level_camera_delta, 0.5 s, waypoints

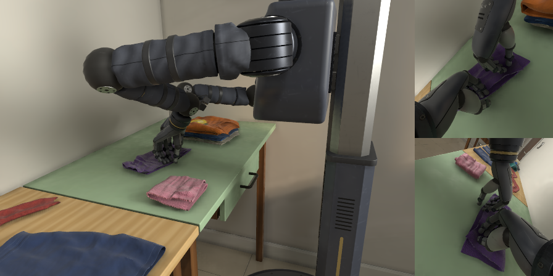R -126 380 1052, 0 100 0, -44 0 -90, 6, tips 15 36 124, 21 57 125, 4 57 125, -12 58 122, -28 60 110. L -136 383 954, 6 100 -3, 85 -7 -53, 10, tips 15 -34 125, 21 -59 125, 4 -59 125, -13 -59 122, -28 -62 109. Base. Camera 1201, -1 31 95, 100 4 0

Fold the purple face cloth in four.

R505501508500500500501t500500500i500501500m500500501r500500500l500500500 L501502500500500500501i501499500m500499500l500500500 B500500500
